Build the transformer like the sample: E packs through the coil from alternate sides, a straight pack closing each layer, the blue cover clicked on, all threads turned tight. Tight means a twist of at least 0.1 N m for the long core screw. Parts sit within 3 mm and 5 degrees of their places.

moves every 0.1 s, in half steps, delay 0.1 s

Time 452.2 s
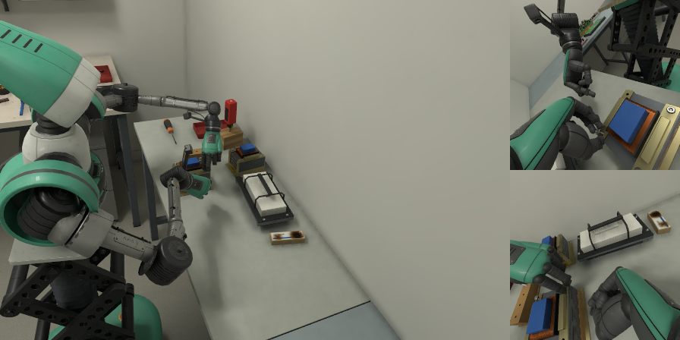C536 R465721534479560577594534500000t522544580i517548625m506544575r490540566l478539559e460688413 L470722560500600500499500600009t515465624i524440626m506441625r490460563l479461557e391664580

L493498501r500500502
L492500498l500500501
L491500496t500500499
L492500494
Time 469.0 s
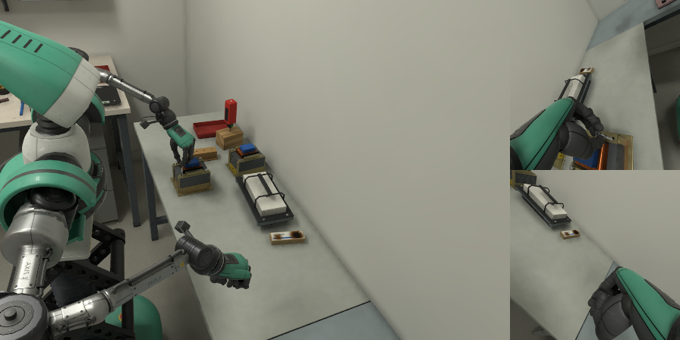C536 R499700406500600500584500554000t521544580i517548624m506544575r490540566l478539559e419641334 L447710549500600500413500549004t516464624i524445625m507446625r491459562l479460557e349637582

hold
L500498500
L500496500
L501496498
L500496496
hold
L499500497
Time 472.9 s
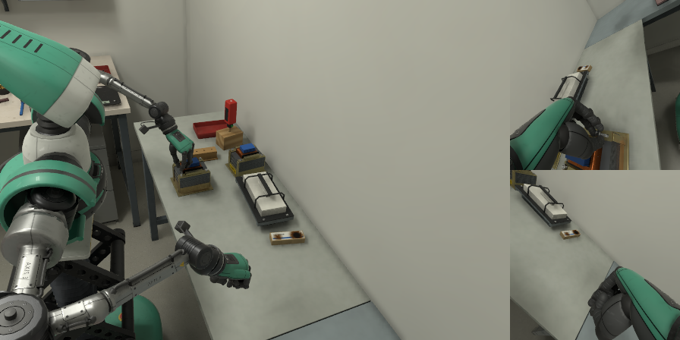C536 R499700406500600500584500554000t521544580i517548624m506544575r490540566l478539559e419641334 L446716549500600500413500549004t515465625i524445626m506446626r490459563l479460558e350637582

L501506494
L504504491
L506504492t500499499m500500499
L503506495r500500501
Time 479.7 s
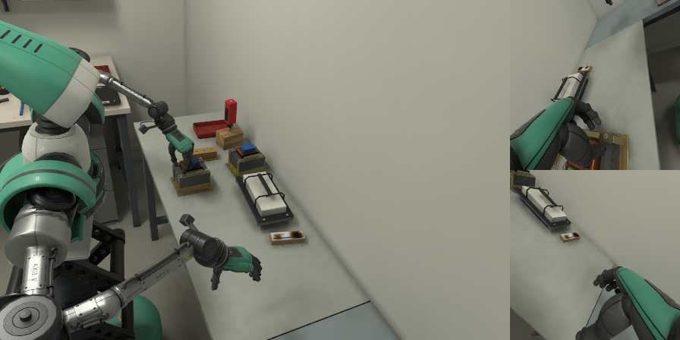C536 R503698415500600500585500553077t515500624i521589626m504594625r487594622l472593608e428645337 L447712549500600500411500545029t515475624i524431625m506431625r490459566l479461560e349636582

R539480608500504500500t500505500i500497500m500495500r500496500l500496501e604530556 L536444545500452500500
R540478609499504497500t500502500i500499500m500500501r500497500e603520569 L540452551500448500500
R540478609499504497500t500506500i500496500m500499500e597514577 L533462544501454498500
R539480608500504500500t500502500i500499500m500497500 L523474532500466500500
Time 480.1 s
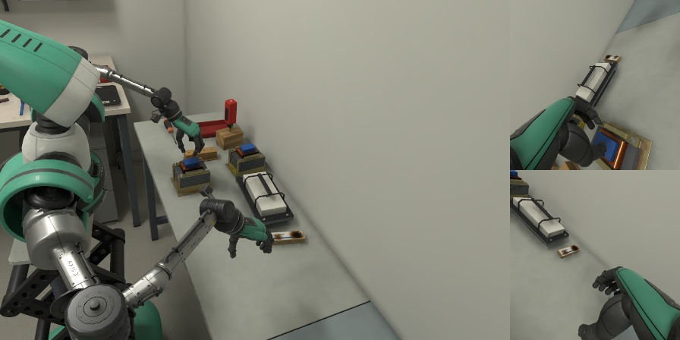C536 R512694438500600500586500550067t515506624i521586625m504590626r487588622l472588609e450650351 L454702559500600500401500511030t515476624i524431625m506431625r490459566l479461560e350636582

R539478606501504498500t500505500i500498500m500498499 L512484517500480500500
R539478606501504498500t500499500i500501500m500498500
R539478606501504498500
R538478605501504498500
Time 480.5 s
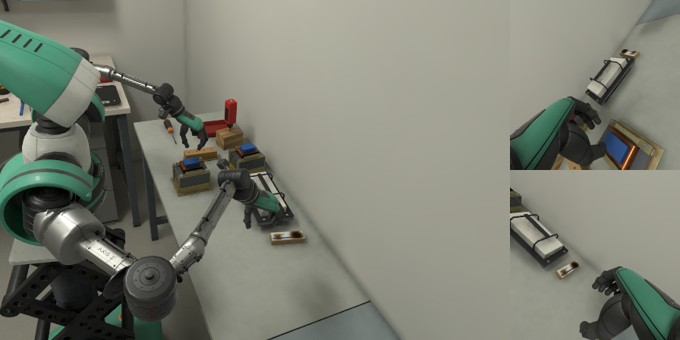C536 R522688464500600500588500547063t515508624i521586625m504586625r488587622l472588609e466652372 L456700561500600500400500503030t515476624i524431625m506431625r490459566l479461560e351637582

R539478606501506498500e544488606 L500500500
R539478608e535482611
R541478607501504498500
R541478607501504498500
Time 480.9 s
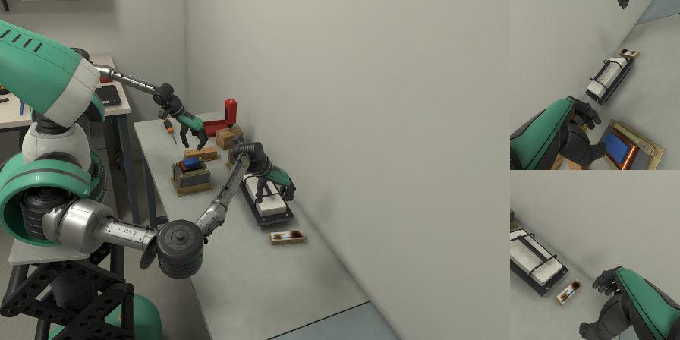C536 R530684487499600500590501544063t515508624i521586625m504586625r488587622l472588609e474649396 L456700561500600500400500503030t515476624i524431625m506431625r490459566l479461560e351637582

R539480606501504498500
R539478602501504498500
R534482584501504498500
R524486562
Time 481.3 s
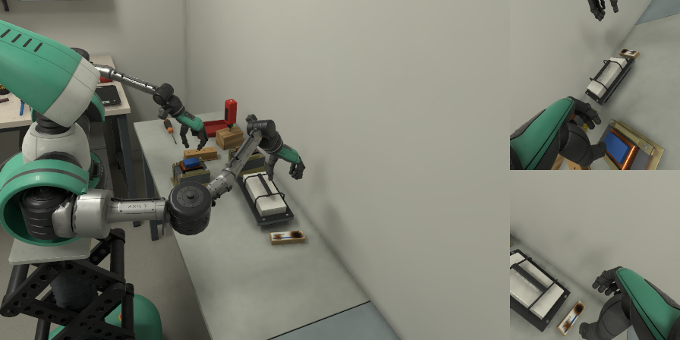C536 R538680507499600500591501542063t515508624i521586625m504586625r488587622l472588609e472645422 L456700561500600500400500503030t515476624i524431625m506431625r490459566l479461560e351637582

R513494530
R506498507
hold
R502500496501500498500
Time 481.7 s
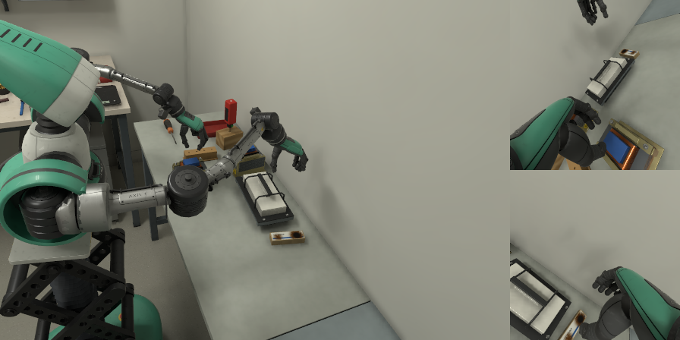C536 R539680509500600500591500542063t515508624i521586625m504586625r488587622l472588609e471644428 L456700561500600500400500503030t515476624i524431625m506431625r490459566l479461560e351637582

hold
hold
hold
B500502500
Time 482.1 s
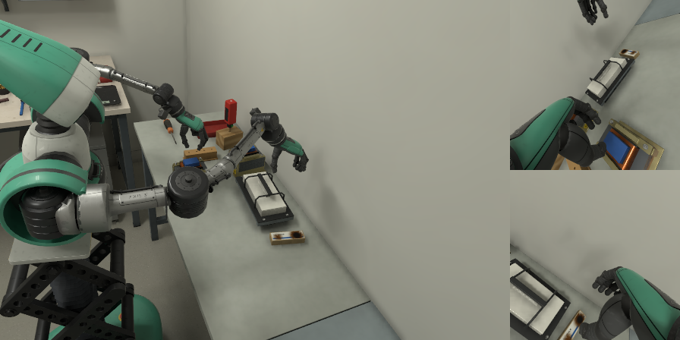C536 R539680509500600500591500542063t515508624i521586625m504586625r488587622l472588609e471644427 L456700561500600500400500503030t515476624i524431625m506431625r490459566l479461560e351637582

B500507500
B499512500
B499517500
B498521500
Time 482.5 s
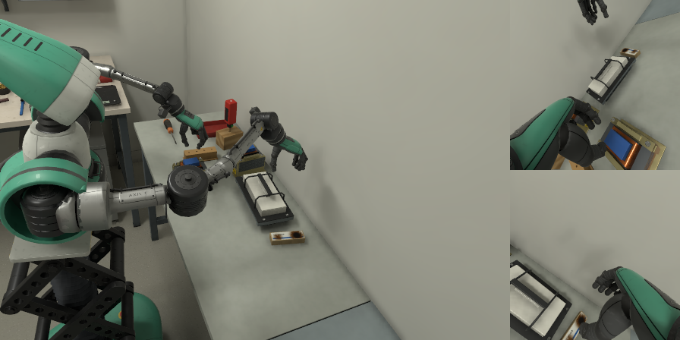C536 R538680513500600500591500542063t515508624i521586625m504586625r488587622l472588609e470644432 L455700565500600500400500503030t515476624i524431625m506431625r490459566l479461560e349637586

B498526500
B498530500
B498534500
B498538500
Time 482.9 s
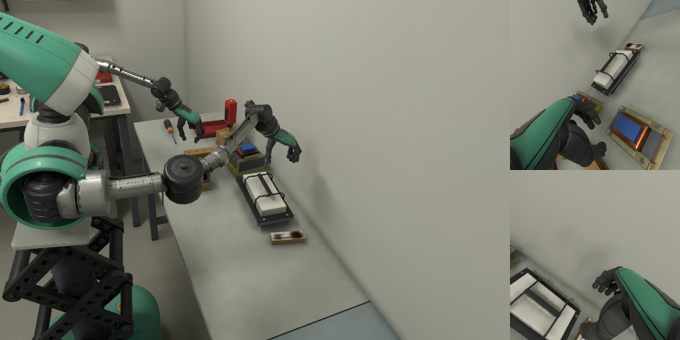C536 R533680527500600500591500542063t515508624i521586625m504586625r488587622l472588609e465644444 L450700578500600500400500503030t515476624i524431625m506431625r490459566l479461560e345637598

B498541500
B497544500
B497547500
B497550499
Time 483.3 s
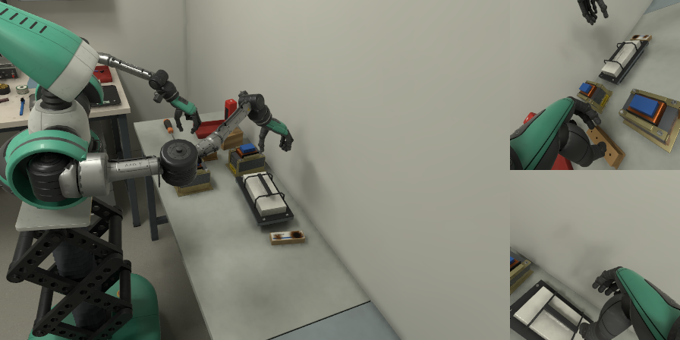C536 R527680543500600500591500542063t515508624i521586625m504586625r488587622l472588609e459644461 L445700594500600500400500503030t515476624i524431625m506431625r490459566l479461560e339637616

B497552499
B496554500
B496556500
B496556500
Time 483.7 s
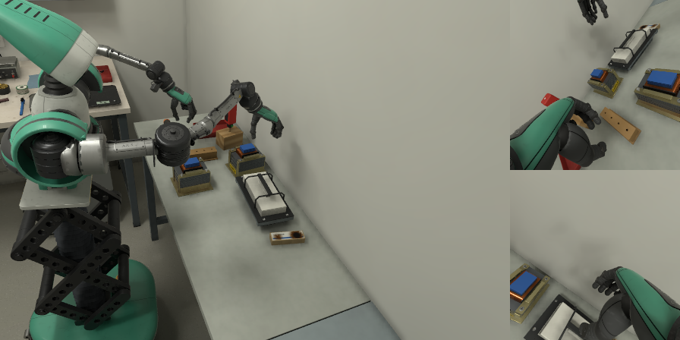C536 R519680567500600500591500541063t515508624i521586625m504586625r488587622l472588609e452644483 L436700619500600500400500503030t515476624i524431625m506431625r490459566l479461560e332637638

B497556500
B497557500
B496557500
B496555500
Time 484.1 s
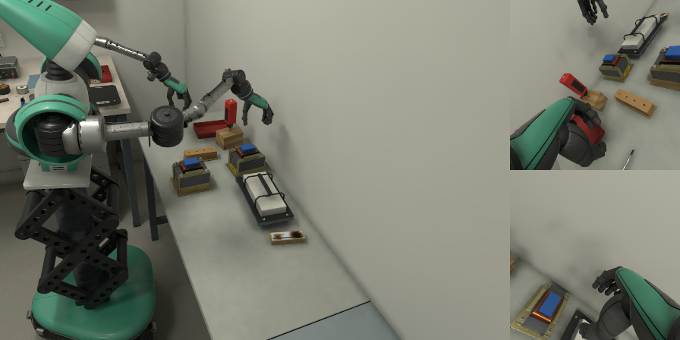C536 R512680588500600500591500542063t515508624i521586625m504586625r488587622l472588609e444644506 L429700639500600500400500503030t515476624i524431625m506431625r490459566l479461560e324637661

B496554500
B497553500
B497551500
B497548500
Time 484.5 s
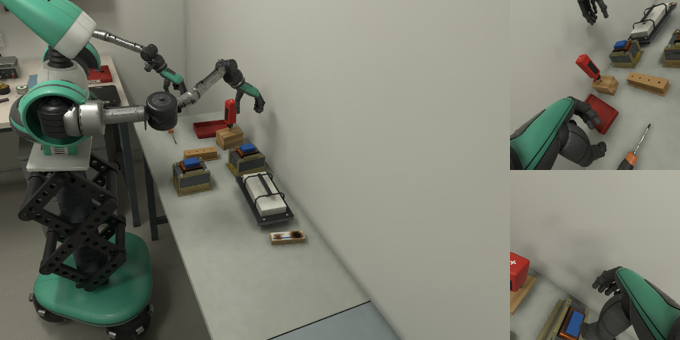C536 R504679609500600500591500542063t515508624i521586625m504586625r488587622l472588609e436644528 L421700661500600500400500503030t515476624i524431625m506431625r490459566l479461560e316637682

B497545500
B497542500
B498538500
B498535500
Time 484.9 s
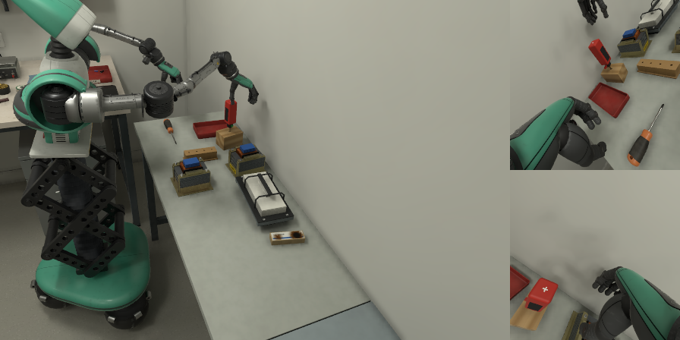C536 R498679627500600500591500542063t515508624i521586625m504586625r488587622l472588609e430644545 L415700678500600500400500503030t515476624i524431625m506431625r490459566l479461560e310637700

B498531500
B498527500
B499522500
B499518500
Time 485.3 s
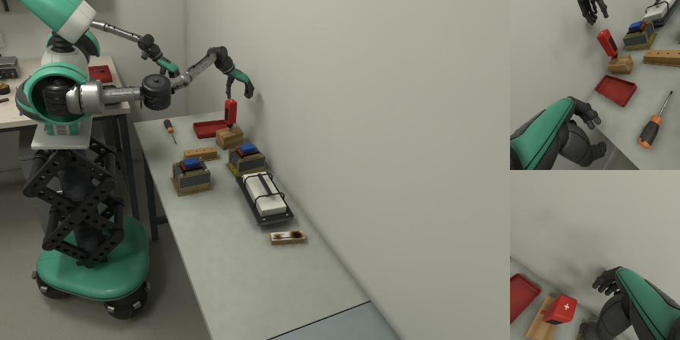C536 R494680638500600500591500542063t515508624i521586625m504586625r488587622l472588609e426644556 L412700690500600500400500503030t515476624i524431625m506431625r490459566l479461560e306637711

B499513500
B499508500
hold
hold
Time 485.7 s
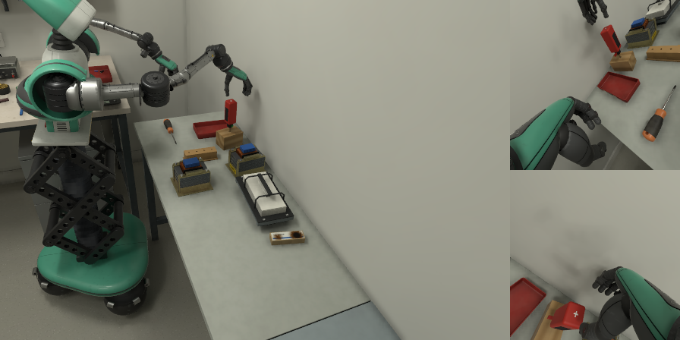C536 R493680642500600500591500542063t515508624i521586625m504586625r488587622l472588609e425644560 L410700693500600500400500503030t515476624i524431625m506431625r490459566l479461560e305637715

hold
hold
hold
hold
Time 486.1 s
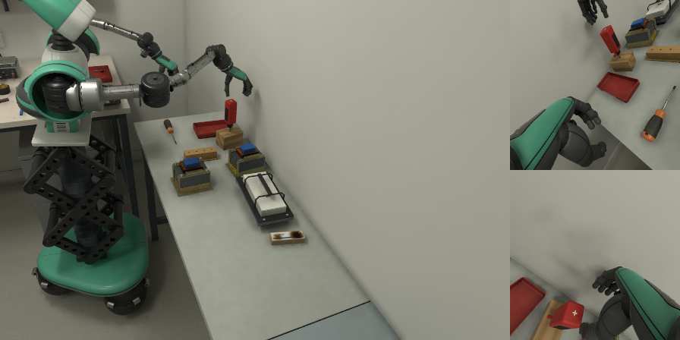C536 R493680641500600500591500542063t515508624i521586625m504586625r488587622l472588609e425644560 L410700693500600500400500503030t515476624i524431625m506431625r490459566l479461560e305637714

R492508503500494500500
R485518504500486500500
R478532505500478500500
R474544508500474500500
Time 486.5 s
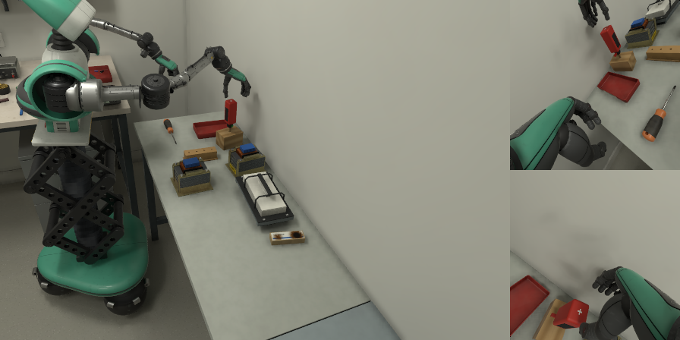C536 R490683642500600500587500550063t515508624i521586625m504586625r488587622l472588609e426647557 L410700693500600500400500503030t515476624i524431625m506431625r490459566l479461560e305637715

R479558508500480500500
R487570505500488500500
R495572502
R498568499
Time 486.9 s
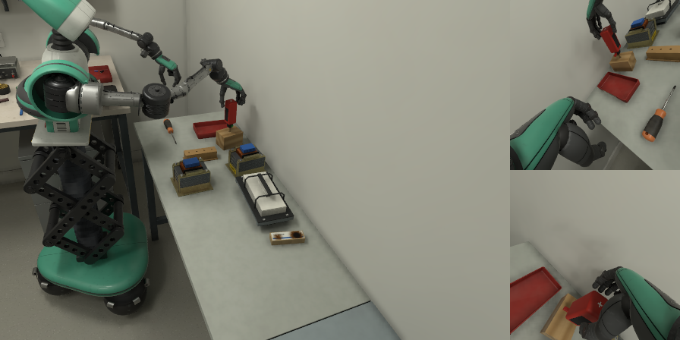C536 R487697644500600500581500559063t515508624i521586625m504586625r488587622l472588609e426654555 L410700693500600500400500503030t515476624i524431625m506431625r490459566l479461560e305637715

R500556500
R500542500
R498522499
hold
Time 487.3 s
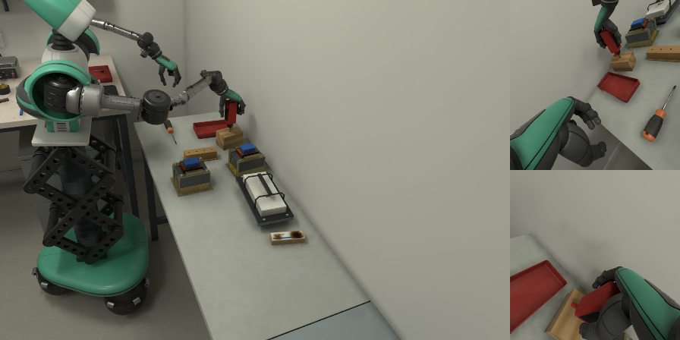C536 R487707643500600500581500559063t515508624i521586625m504586625r488587622l472588609e425659555 L410700693500600500400500503030t515476624i524431625m506431625r490459566l479461560e305637715

hold
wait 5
Rt500505500i500495500m500495500r500495500l500494500
hold
Ri500495500m500495500r500495500l500495500
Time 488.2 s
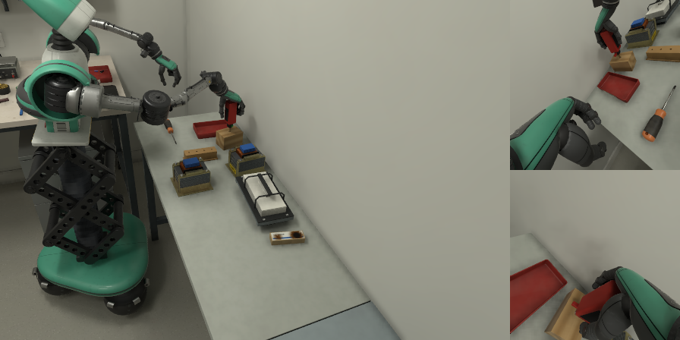C536 R487707643500600500581500559056t515511624i521582625m504582625r488583622l472583609e425659555 L410700693500600500400500503030t515476624i524431625m506431625r490459566l479461560e305637715

Rt500504500i500495500m500495500r500495500l500495500
Rt500504500i500495500m500495500r500495500l500495500
Rt500504500i500495500m500495500r500495500l500495500
Rt500504500i500495500m500495500r500495500l500495500
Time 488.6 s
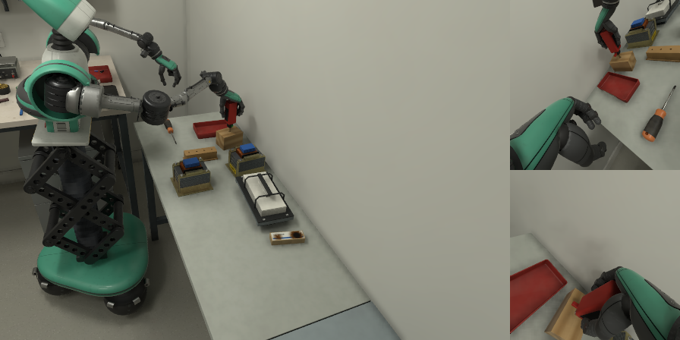C536 R487707643500600500581500559046t515515624i521576626m504576625r488578622l472577609e425659555 L410700693500600500400500503030t515476624i524431625m506431625r490459566l479461560e305637715

Rt500504500i500495500m500495500r500495500l500495500
Rt500504500i500494500m500495500r500495500l500495500
Rt500500499i500499500m500499500r500494500l500495500
Rt501514497i500493498m500497498r500495500
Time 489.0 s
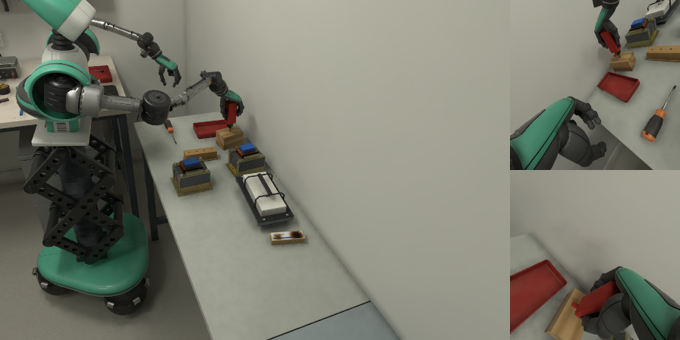C536 R487707643501600500581500559040t515517624i521572626m504572626r487571622l472570609e425659555 L410700693500600500400500503030t515476624i524431625m506431625r490459566l479461560e305637715

Rt502529492i500486496m500493497r500496499
Rt503538487i499480494m500490496r500494498
Rt503536488
Rt503537487i499479494m500489497l501499500
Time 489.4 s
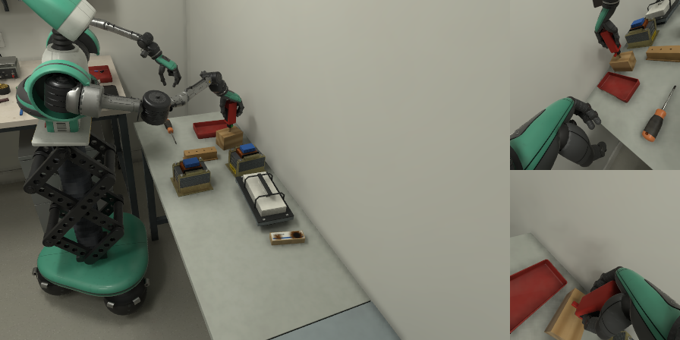C536 R487707643500600500581500559036t516521624i520572625m504571624r487570622l472569609e425659555 L410700693500600500400500503030t515476624i524431625m506431625r490459566l479461560e305637715

Ri500479494r501495499
hold
Rt502536487
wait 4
R500490500e503490499
R500476500t501536487e503484497
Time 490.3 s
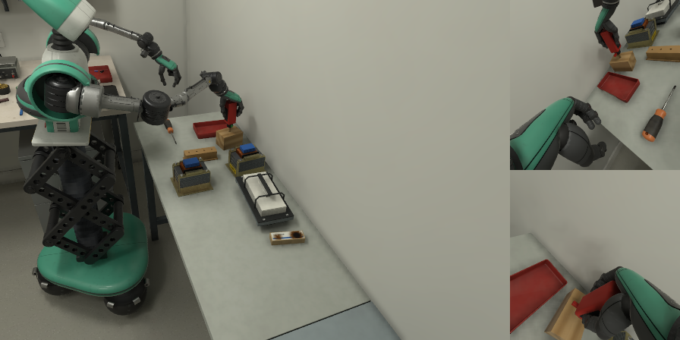C536 R487707643500600500581500559036t516521624i520572625m503571625r487570622l473568609e425658555 L410700693500600500400500503030t515476624i524431625m506431625r490459566l479461560e305637715

R500458500e503478497
R498442499
R498430499
R497428501
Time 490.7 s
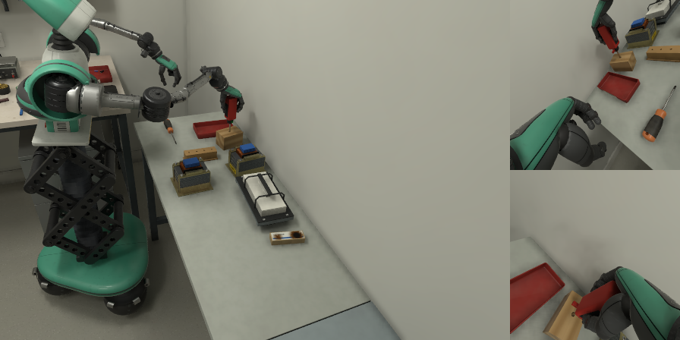C536 R487698643500600500581500559036t516521624i520572625m503571625r487571622l473568609e426653554 L411700693500600500400500503030t515476624i524431625m506431625r490459566l479461560e305637715

R497440501
R497454501
R500470500t500536487
R500484500
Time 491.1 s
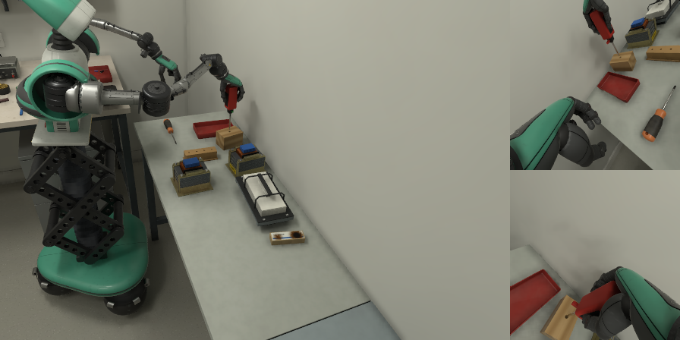C536 R487686644500600500581500559036t516521624i520572625m503571625r487571622l473568609e426649555 L411700693500600500400500503030t515476624i524431625m506431625r490459566l479461560e305637715

hold
hold
R494496475500492500500
R487494448500484500500
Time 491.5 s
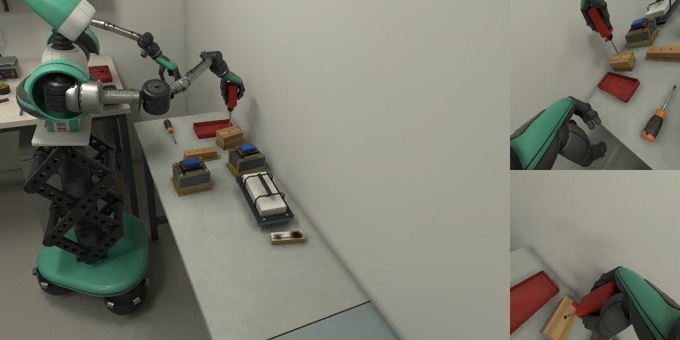C536 R487686644500600500581500559036t515521624i520572625m503571625r487571622l473568609e427649553 L411700693500600500400500503030t515476624i524431625m506431625r490459566l479461560e305637714

R482492415499474502500e512510402
R478490395499466502500e506510386
R476490384499464502500e496512379
R475490383499464502500e486514386
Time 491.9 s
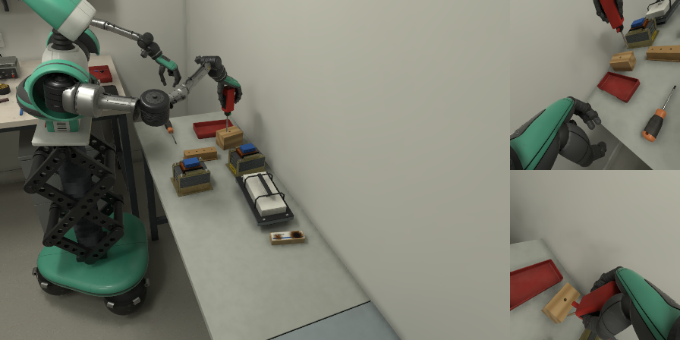C536 R483684625500600500567500574036t515521624i520572625m503571625r487571622l473568609e428652530 L411700693500600500400500503030t515476624i524431625m506431625r490459566l479461560e305637714

R474488385499462502500e478510395
R473490386498462504500e472506403
R476490385498462504500e467502410
R476492384498462504500
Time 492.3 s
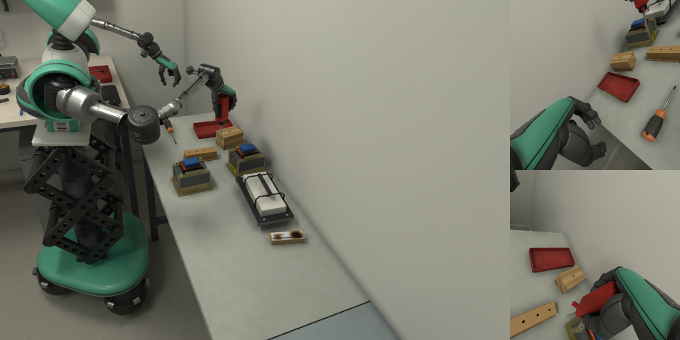C536 R477683601499600499545501589036t515521624i520572625m503571625r487571622l473568609e422654509 L411700693500600500400500503030t515476624i524431625m506431625r490459566l479461560e305637715

R476488384499464502500
R474490385499464502500
R474490385499462502500
R474490389498462504500
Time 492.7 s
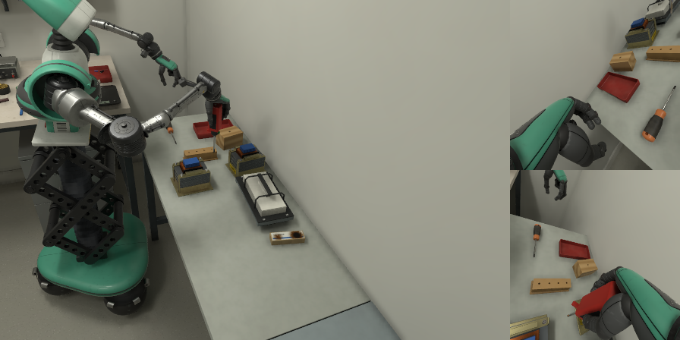C536 R472681577499600498519502598036t515521624i520572625m503571625r487571622l473568609e413654494 L411700693500600500400500503030t515476624i524431625m506431625r490459566l479461560e305637715

R480492409498470504500
R486494434499478502500t500536488m501489497r501493498
R493494464
R497496488499496502500
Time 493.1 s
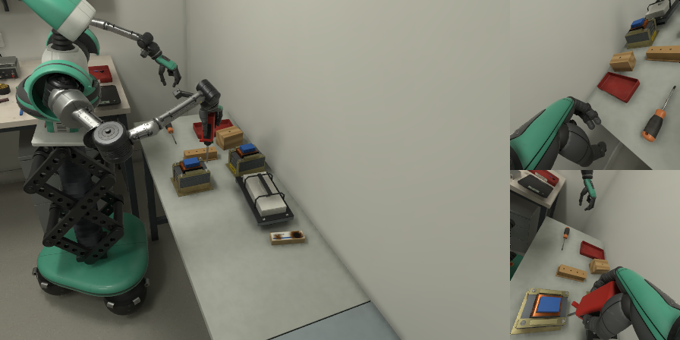C536 R468680559499600498500502600036t515521624i520571625m504571625r488571622l473568609e408653488 L410700693500600500400500503030t515476624i524431625m506431625r490459566l479461560e305637715

hold
hold
hold
R502510496
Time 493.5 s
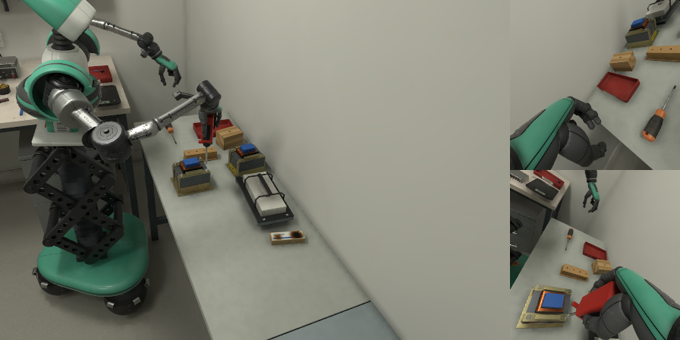C536 R468680559498600498499502600036t515520624i521571625m504571625r488571622l473568609e408653488 L411700693500600500400500503030t515476624i524431625m506431625r490459566l479461560e305637715

R504520495
R505522498
R504514502
R501506503
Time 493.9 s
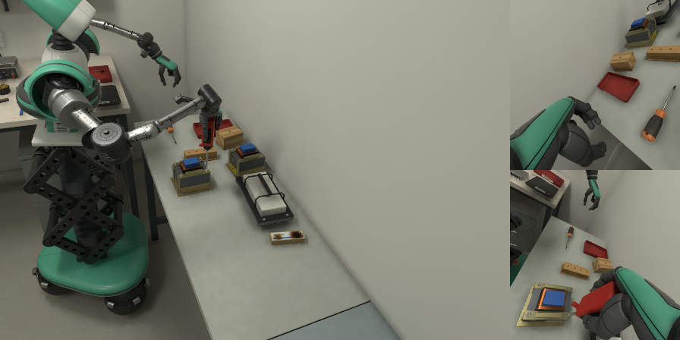C536 R469684559498600498499502600036t515520624i521571625m504571625r488571622l473568609e408655488 L411700693500600500400500503030t515476624i524431625m506431625r490459566l479461560e305637715

hold
hold
hold
R500500500
R500506500
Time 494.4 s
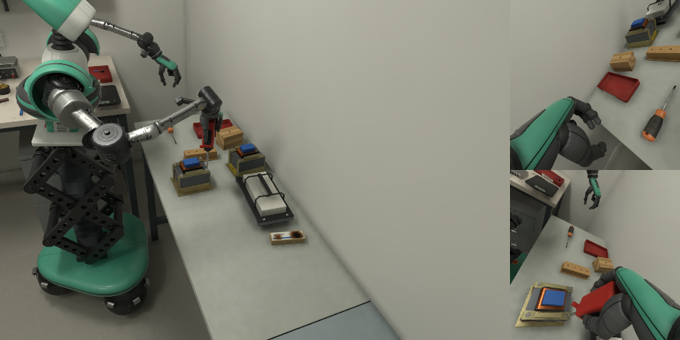C536 R469685559498600498499502600036t515520624i521571625m504571625r488571622l473568609e408655488 L411700693500600500400500503030t515476624i524431625m506431625r490459566l479461560e305637715

R499510502
R498514499
hold
R501514498
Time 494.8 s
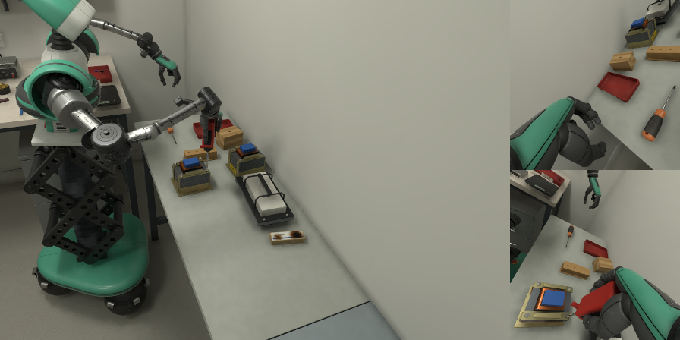C536 R469685559498600498499502600036t514520624i521571625m504571625r488571622l473568609e408655488 L410700693500600500400500503030t515476624i524431625m506431625r490459566l479461560e305637715

hold
hold
R501514498500502500500
hold
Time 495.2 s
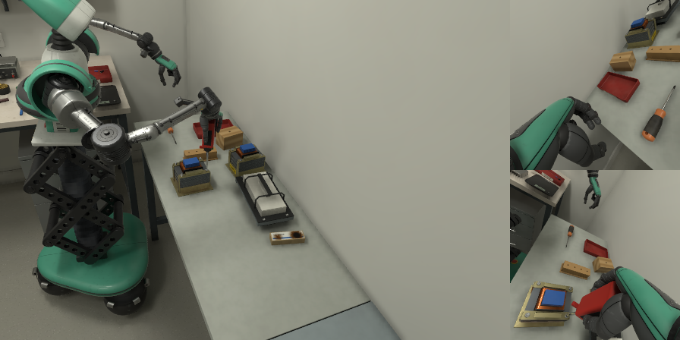C536 R469686559499600498499502600036t514520624i521571625m504571625r488571622l473568609e408655488 L410700693500600500400500503030t515476624i524431625m506431625r490459566l479461560e305637715

hold
hold
R500514500
hold
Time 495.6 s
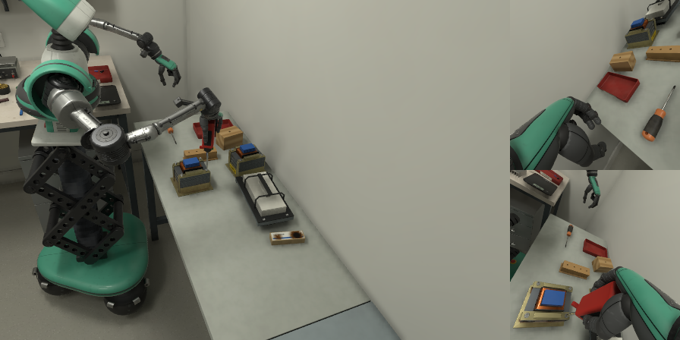C536 R469686559499600498500502600036t514520624i521571625m504571625r488571622l473568609e408655488 L410700693500600500400500503030t515476624i524431625m506431625r490459566l479461560e305637715

hold
hold
R501514498t502536488r500494498
hold
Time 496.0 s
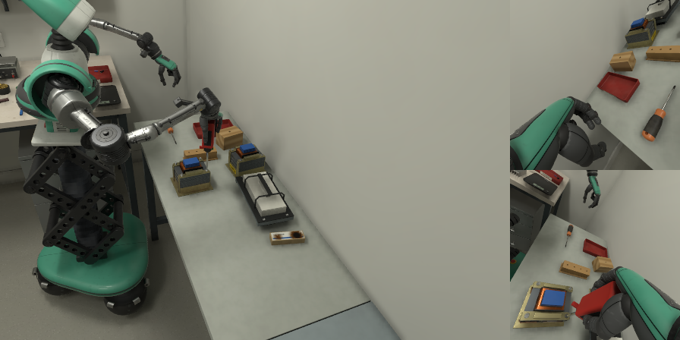C536 R469686559499600498500502600036t514520624i521571625m504571625r488571622l473568609e408655488 L410700693500600500400500503030t515476624i524431625m506431625r490459566l479461560e305637715

hold
R501514498
hold
hold
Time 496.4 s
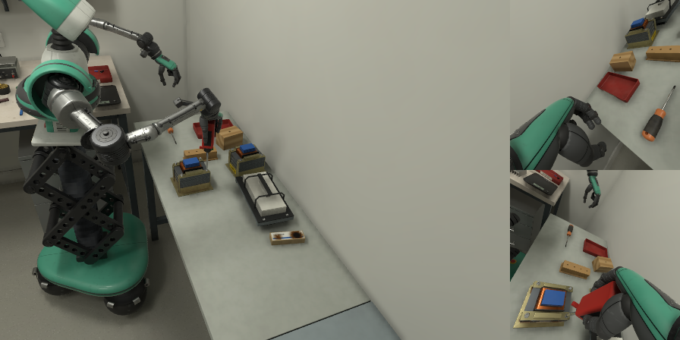C536 R469686559499600498500502600036t514520624i521571625m504571625r487571621l473568609e408655488 L410700693500600500400500503030t515476624i524431625m506431625r490459566l479461560e305637715

R501514498
hold
R501514498
hold
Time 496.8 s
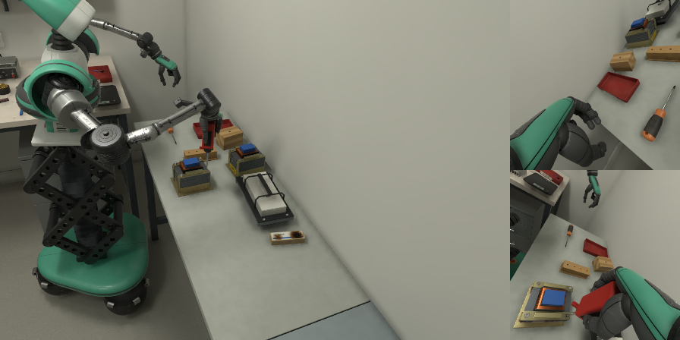C536 R469687559499600498500502600036t514520624i521571625m504571625r487571621l473568609e407655488 L410700693500600500400500503030t515476624i524431625m506431625r490459566l479461560e305637715

R501514498499502502500
hold
R500514500
hold
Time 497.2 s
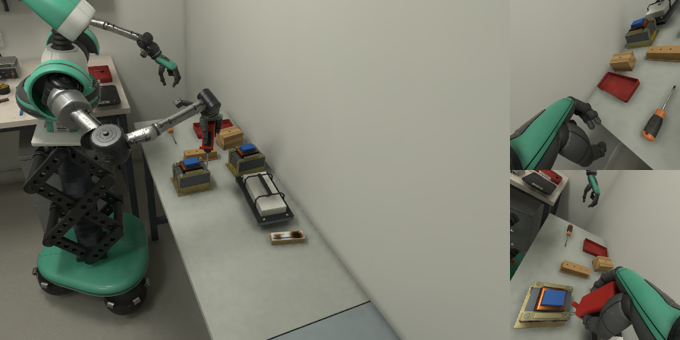C536 R469687559498600498501502600036t514520624i521571625m504571625r487571621l473568609e407655488 L410700693500600500400500503030t515476624i524431625m506431625r490459566l479461560e305637715

R501514498
R501514498
R501516498
hold
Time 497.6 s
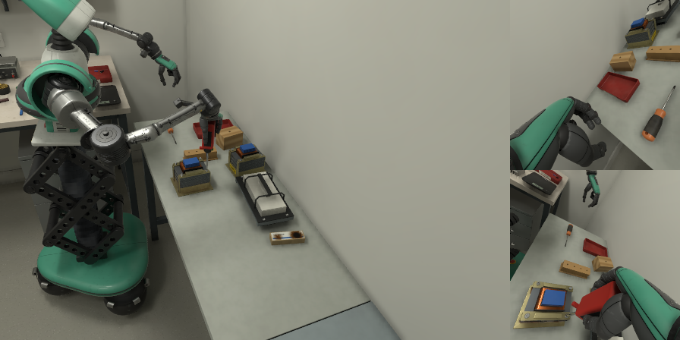C536 R469687559499600498501502600036t514520624i521571625m504571625r487571621l473568609e407655488 L410700693500600500400500503030t515476624i524431625m506431625r490459566l479461560e305637715

R501514498
hold
hold
R500514500t504537488
